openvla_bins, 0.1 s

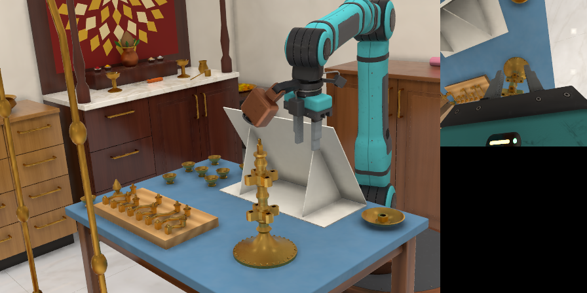R 204 -12 1285, 6 91 41, 58 30 -75, 44. Base. Camera 642, -7 -95 -29

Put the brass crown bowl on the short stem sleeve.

143 135 134 126 127 128 101 128 128 128
